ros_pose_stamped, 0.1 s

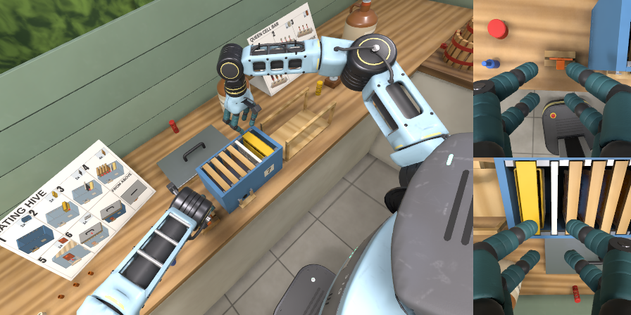R 561 -222 1126, 0 0 -100, 16 99 0, 27, tips 19 -22 131, 19 21 131, -19 21 131, -19 -22 132. L 502 85 1058, 41 -5 -91, -13 -99 0, 26, tips 19 21 131, 19 -21 131, -19 -21 131, -19 21 131. Base. Camera 178 133 1673, 46 -36 -81, -75 -64 -15
right_pose: {position: {x: 0.5615, y: -0.2218, z: 1.1262}, orientation: {x: 0.080, y: 0.997, z: 0.002, w: 0.002}}
right_gripper: {position: 0.0267}
right_thumb: {thumb_x: 0.0186, thumb_y: -0.0215, thumb_z: 0.1309}
right_index: {index_x: 0.0186, index_y: 0.0214, index_z: 0.1315}
right_middle: {middle_x: -0.0186, middle_y: 0.0213, middle_z: 0.1314}
right_ring: {ring_x: -0.0186, ring_y: -0.0217, ring_z: 0.1315}
left_pose: {position: {x: 0.5019, y: 0.0853, z: 1.0579}, orientation: {x: 0.976, y: -0.065, z: 0.210, w: 0.012}}
left_gripper: {position: 0.0263}
left_thumb: {thumb_x: 0.0186, thumb_y: 0.0210, thumb_z: 0.1310}
left_index: {index_x: 0.0186, index_y: -0.0215, index_z: 0.1309}
left_middle: {middle_x: -0.0186, middle_y: -0.0215, middle_z: 0.1309}
left_ring: {ring_x: -0.0186, ring_y: 0.0215, ring_z: 0.1309}
base: {forward: 0.0000, left: 0.0000, turn_left: 0.000}

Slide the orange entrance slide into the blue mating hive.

right_pose: {position: {x: 0.5610, y: -0.2224, z: 1.1264}, orientation: {x: 0.080, y: 0.997, z: 0.001, w: 0.001}}
right_gripper: {position: 0.0263}
right_index: {index_x: 0.0186, index_y: 0.0206, index_z: 0.1310}
right_middle: {middle_x: -0.0186, middle_y: 0.0209, middle_z: 0.1313}
right_ring: {ring_x: -0.0186, ring_y: -0.0210, ring_z: 0.1314}
left_pose: {position: {x: 0.5049, y: 0.0697, z: 0.9887}, orientation: {x: 0.964, y: -0.081, z: 0.253, w: 0.020}}
left_gripper: {position: 0.0273}
left_thumb: {thumb_x: 0.0186, thumb_y: 0.0219, thumb_z: 0.1313}
left_index: {index_x: 0.0186, index_y: -0.0218, index_z: 0.1314}
left_middle: {middle_x: -0.0186, middle_y: -0.0218, middle_z: 0.1314}
left_ring: {ring_x: -0.0186, ring_y: 0.0218, ring_z: 0.1314}
base: {forward: 0.0000, left: 0.0001, turn_left: 0.000}
